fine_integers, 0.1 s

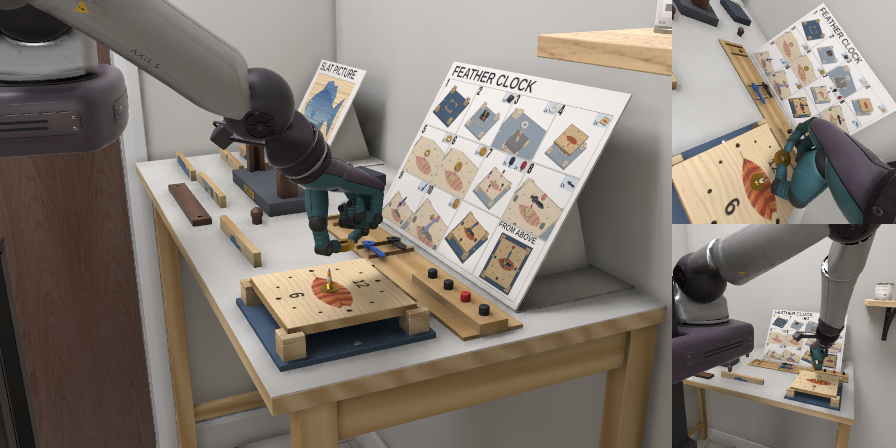R 419 -184 86, 13 -5 -99, 79 60 7, 11, tips 18 29 106, 18 64 108, 6 45 63, -10 43 56, -22 42 51. Base. Camera 240 -1010 410, 19 93 -32, 98 -20 -2
41913,-18373,8596,13403,26887,146,1051,1768,2896,10634,1758,6401,10795,636,4495,6261,-1005,4338,5568,-2168,4158,5126,0,0,0

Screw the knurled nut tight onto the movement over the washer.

39754,-19812,8146,12523,28474,48,0,1818,3280,10378,1871,5783,10508,636,4497,6253,-1019,4370,5537,-2125,4155,5133,3,3,-1
